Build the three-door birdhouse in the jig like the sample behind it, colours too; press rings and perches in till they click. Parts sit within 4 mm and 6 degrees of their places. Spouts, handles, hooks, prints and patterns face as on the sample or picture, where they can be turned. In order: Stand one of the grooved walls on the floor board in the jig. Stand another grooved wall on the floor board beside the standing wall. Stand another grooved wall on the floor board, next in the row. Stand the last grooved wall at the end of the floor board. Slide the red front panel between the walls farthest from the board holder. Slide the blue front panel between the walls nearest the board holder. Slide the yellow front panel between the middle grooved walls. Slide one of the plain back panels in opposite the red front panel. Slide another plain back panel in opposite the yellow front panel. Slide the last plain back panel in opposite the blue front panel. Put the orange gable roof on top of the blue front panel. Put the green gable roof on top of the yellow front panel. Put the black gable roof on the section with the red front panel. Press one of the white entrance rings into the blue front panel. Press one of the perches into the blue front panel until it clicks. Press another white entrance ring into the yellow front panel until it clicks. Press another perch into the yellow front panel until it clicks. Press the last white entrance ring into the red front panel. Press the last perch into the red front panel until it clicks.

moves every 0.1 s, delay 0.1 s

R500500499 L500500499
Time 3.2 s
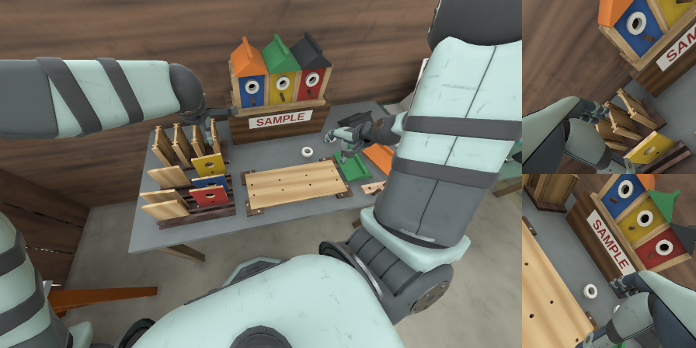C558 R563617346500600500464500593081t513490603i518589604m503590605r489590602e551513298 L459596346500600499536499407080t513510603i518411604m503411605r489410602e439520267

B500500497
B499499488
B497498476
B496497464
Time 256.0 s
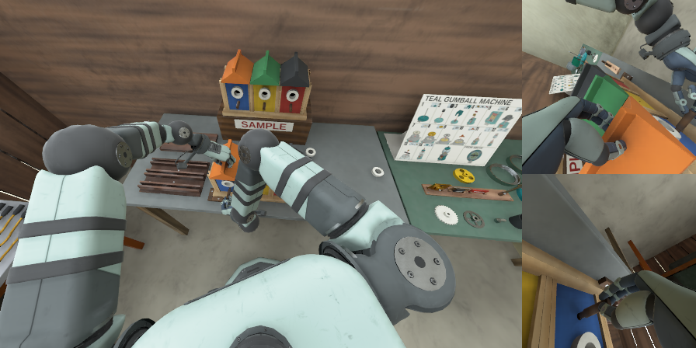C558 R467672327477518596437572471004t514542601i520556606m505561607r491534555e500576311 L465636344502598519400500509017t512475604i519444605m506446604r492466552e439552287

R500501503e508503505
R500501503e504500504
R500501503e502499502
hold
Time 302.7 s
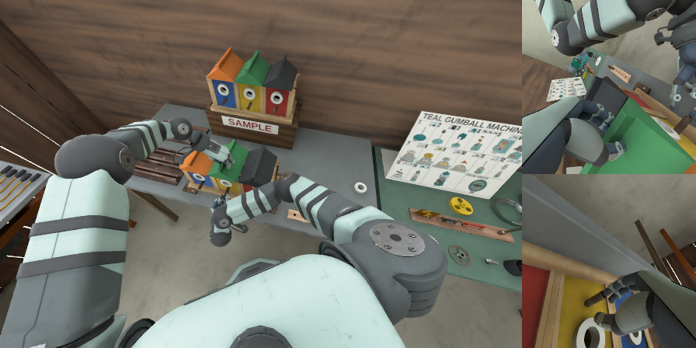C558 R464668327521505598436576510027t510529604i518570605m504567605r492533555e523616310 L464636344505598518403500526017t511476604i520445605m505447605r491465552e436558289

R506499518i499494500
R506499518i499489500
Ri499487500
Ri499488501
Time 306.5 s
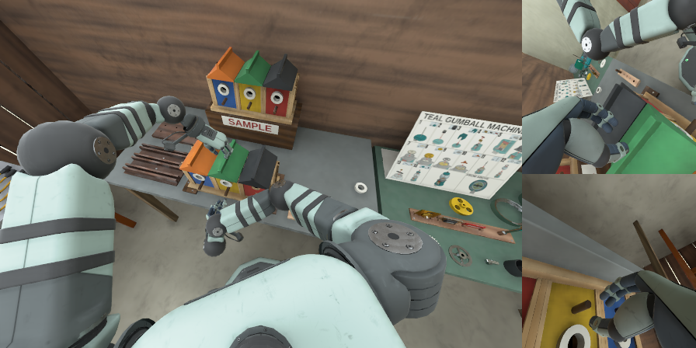C558 R460670319522503597437576512024t513521604i520558605m505558605r492533555e518619303 L464620344504598517403499526024t513479604i520442605m505442605r491466555e436549285

B493504488
B482510471
B472516457
B469518453
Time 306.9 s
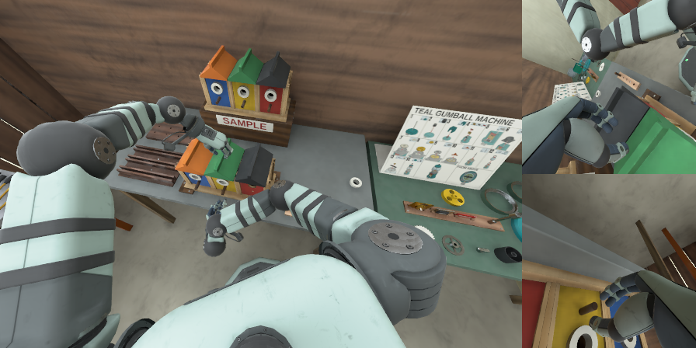C559 R460670319522504597437576511024t513521604i520558605m505558605r492533555e518619302 L464621343504598517403499526024t513479604i520442605m505442605r491466555e436549284

B474514462
B486507479
hold
hold
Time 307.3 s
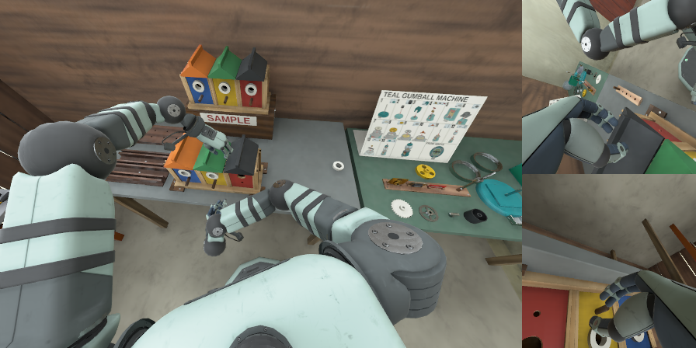C558 R460669320522503597437576512024t513521604i520558605m505558605r492533555e518619304 L464620345504598518403499525024t513479604i520442605m505442605r491466555e435549286

hold
hold
R501499496
hold
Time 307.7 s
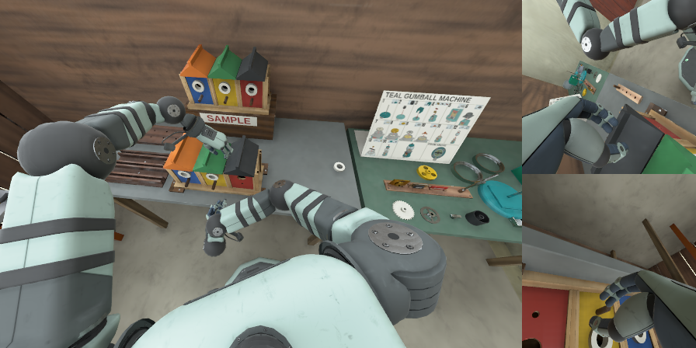C558 R460669319522503597437576512024t513521604i520558605m505558605r492533555e518619304 L464620344504598517403499525024t513479604i520442605m505442605r491466555e435549286

hold
R510501501499502502500t500498500i500502500m500502500 L509504503500498500500
R521500502497505505500t500495500i500505500m500505500 L519507505500495500500
R534500505495507507500t500491500i500508500m500508500 L530510508500492500500
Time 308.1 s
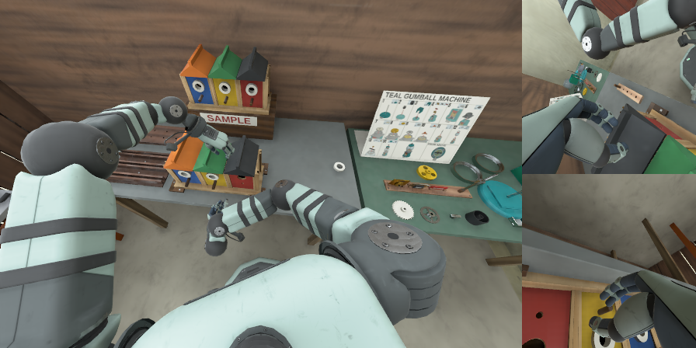C558 R465670320525506597435575512028t513519604i520560605m505560605r492533555e523621304 L468622345503598517403499522024t513479604i520442605m505442605r491466555e438549286

R544500507493509509500t500489500i500510500m500510500 L534513510500490501500
R551500508492511511500t500489500i500511500m500511500 L526514508500492501500
R554500509492513512500t500489500i500511500m500511500 L515513505500496500500
R554499510492513512500t500489500i500511500m500511500 L506508502
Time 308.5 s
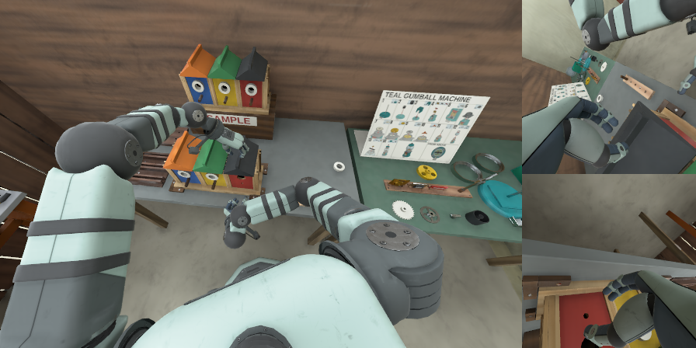C558 R485670323537522590426565515054t513506604i520573606m506573605r492533555e544623309 L478627349501599517401499512024t513479604i520442605m505442605r491466555e444552287

R553499511492513512500t500491500i500508500m500508500
R552499512492513513500i500505500
R551499513492513513500
R550498514492513513500
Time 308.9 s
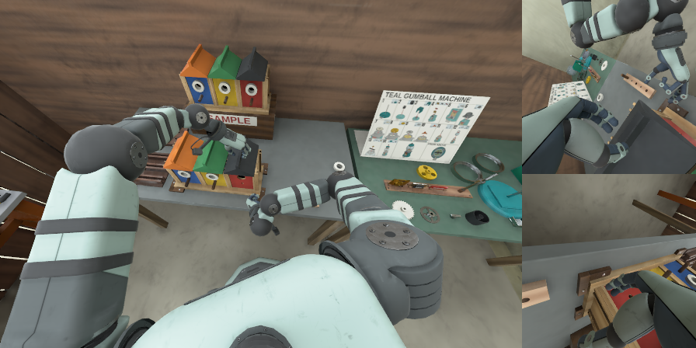C558 R507670328547540579418553522071t513497604i520581606m506581605r492533555e567616312 L478627349501598517401499512024t513479604i520442605m505442605r491466555e444553288

R547498513493512512500
R537498511495510510500
R527499509496508508500
R522499507496507507500
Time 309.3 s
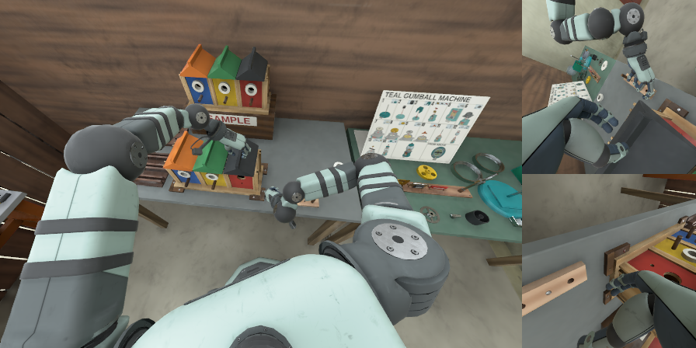C558 R523669333550554568414542530072t513497604i520582606m506581605r492533555e577598317 L478627349501598517401499512024t513479604i520442605m505442605r491466555e444553288

R522499507496507506500
R524500508496507506500e495446513
R526499510496507507500e499447507
R527498511496508507500e503457502
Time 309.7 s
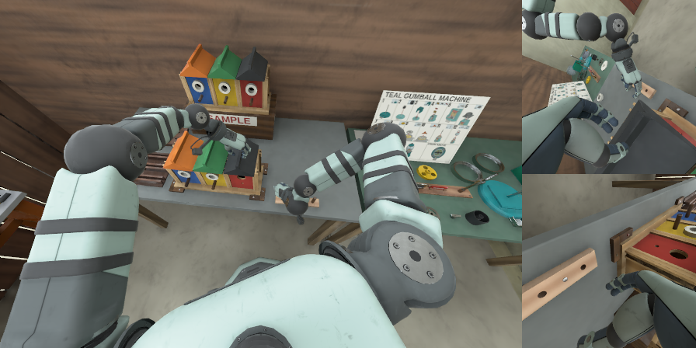C558 R533668336551563559414535537072t513497604i520582606m506581605r492533555e576576323 L478627349501598517401499512024t513479604i520442605m505442605r491466555e444552287

R530498512495509508500e513466494
R536497515495511511500e531475484
R541496518494512513500
R543497520494513514500
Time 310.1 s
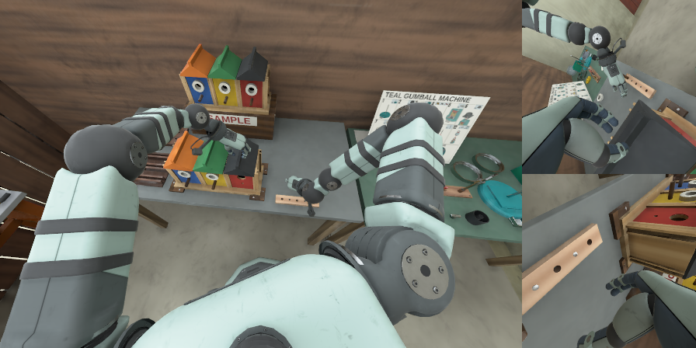C558 R548667342548574546416526547072t513497604i520582606m506581605r492533555e587565316 L478628349501598517401499512024t513479604i520442605m505442605r491466555e444553287

R543499521493513514500
R543500522493512514500e538498466
R542501523492511514500e531502469
R543503524492511514500
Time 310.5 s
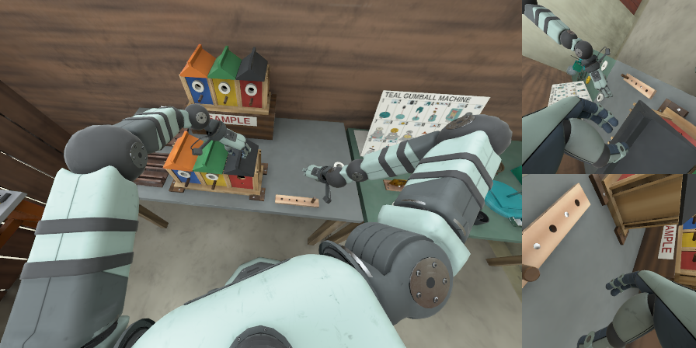C558 R565668352538587530421514560072t513497604i520582606m506581605r492533555e603563303 L478628349501598517401499512024t513479604i520442605m505442605r491466555e444553288

R543505526492510515500
R543506528492509515500
R543507529491509515500
R543508530491510515500
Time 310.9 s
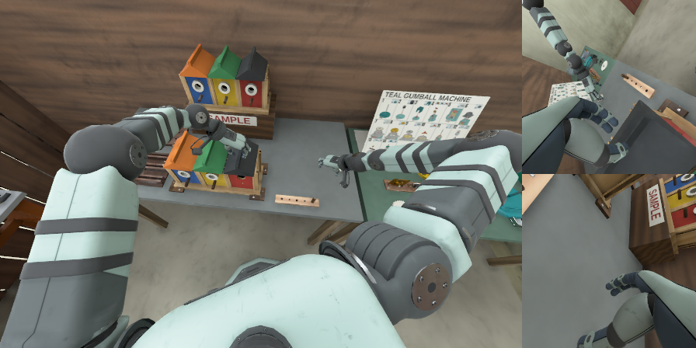C558 R583670363521597514428505569072t513497604i520582606m506581605r492533555e606567299 L478627349501598517401499512024t513479604i520442605m505442605r491466555e444553288

R541508529492509514500
R537507526493508513500
R530507521495506511500
R520511512497504507500
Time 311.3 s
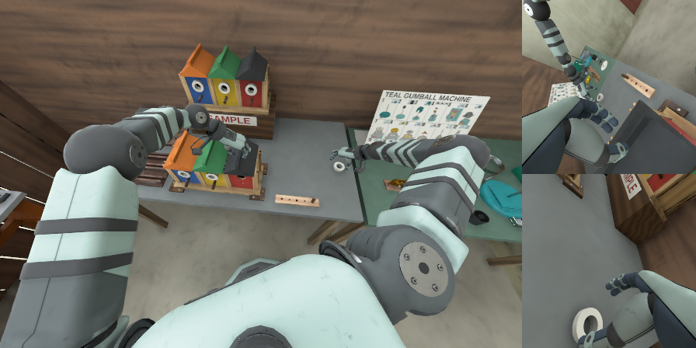C558 R598673374502600502436500577072t513497604i520582606m506581605r492533555e601578306 L478627349501598517401499512024t513479604i520442605m505442605r491466555e444552287

R510513504498502503500
R503508501
hold
hold
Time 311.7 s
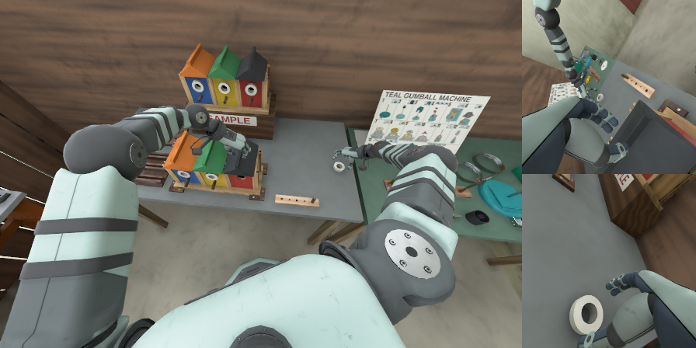C558 R601676376500600500437500578072t513497604i520582606m506581605r492533555e599585307 L478627349501598517401499512024t513479604i520442605m505442605r491466555e444552287

hold
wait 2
R500499498
hold
R499499498
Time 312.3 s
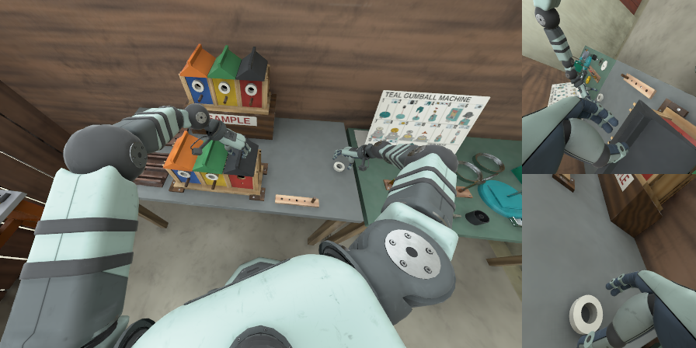C558 R601676376500600500437500578072t513497604i520582606m506581605r492533555e599585307 L478627349501598517401499512024t513479604i520442605m505442605r491466555e444552287

hold
hold
R500508497
R501516497
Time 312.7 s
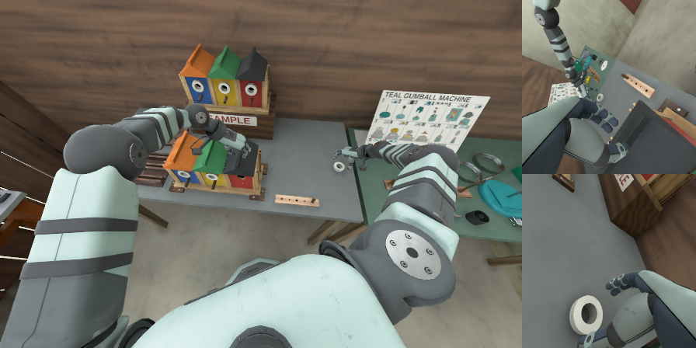C558 R601677375500600500437500578072t513497604i520582606m506581605r492533555e599585307 L478627349501598517401499512024t513479604i520442605m505442605r491466555e444552287

R500519497501501500500
R500517498
R499510499
hold
